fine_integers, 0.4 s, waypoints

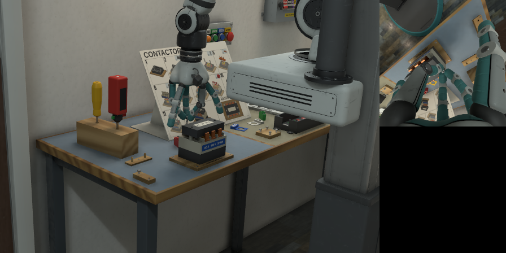R 396 76 148, 0 1 -100, 100 0 0, 6, tips 0 -10 147, 98 -32 141, 7 9 146, -7 9 147, -97 -32 140. Base. Camera -519 1077 548, 64 -71 -30, -73 -68 4
39635,7610,14818,-22143,-22228,-109,561,0,-995,14653,9778,-3201,14073,682,891,14594,-667,905,14658,-9703,-3167,14030,0,0,0

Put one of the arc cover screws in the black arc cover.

40148,4521,13729,-22196,-22282,-26,0,0,-666,14396,9772,-3190,14081,489,711,14488,-503,563,14476,-9711,-3167,14022,-9,0,-1
